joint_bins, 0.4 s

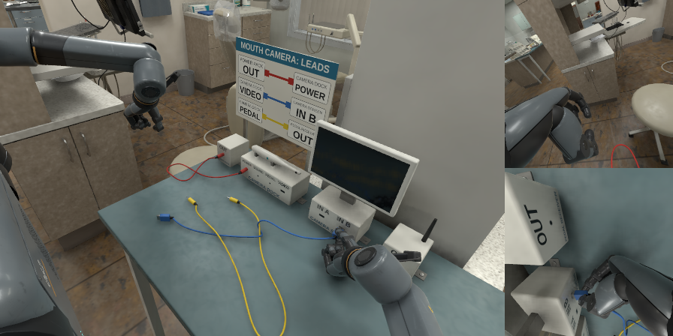R joints 50 66 -70 86 -61 29 -46, 647 -129 38, 62 78 -10, -12 -3 -99, 0, tips 20 34 123, 24 55 125, 6 44 67, -13 40 60. L joints 96 100 -100 107 -108 95 -40, 479 453 151, 26 4 -97, 35 -94 5, 10, tips 17 -28 108, 26 -65 109, 6 -44 75, -13 -40 67. Torso joints 625. Base. Camera 160 -329 586, 56 58 -59, 74 -67 3

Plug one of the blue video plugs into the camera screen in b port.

131 125 126 126 126 128 131 0 128 128 128 128 128 128 128 128 128 128 128 128 128 128 128 127 128 128 128 26 128 128 128 128 128 128 128 128 128 128 128 128 128 128 128 128
